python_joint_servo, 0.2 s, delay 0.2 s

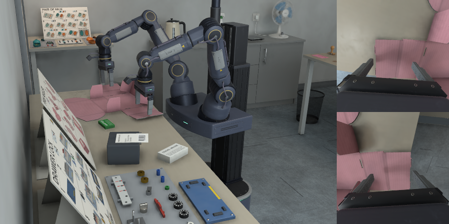R joints 36 22 37 91 -29 73 9, 460 -301 44, 0 11 -99, 0 -99 -11, 110. L joints -16 25 -3 94 -14 65 19, 462 139 42, -1 -10 -99, -1 -99 11, 110. Torso joints 353. Base. Camera 1228 1650 659, -48 -80 -35, -86 51 1
right.servo_j([0.621, 0.385, 0.652, 1.594, -0.498, 1.274, 0.149])
right.gripper.move(0.110)
left.servo_j([-0.277, 0.429, -0.049, 1.646, -0.237, 1.142, 0.332])
left.gripper.move(0.110)
torso.move(0.353)
base.move(0.000, 0.000, 0.000)

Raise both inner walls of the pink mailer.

right.servo_j([0.627, 0.384, 0.647, 1.597, -0.502, 1.265, 0.145])
left.servo_j([-0.268, 0.424, -0.050, 1.656, -0.237, 1.130, 0.321])
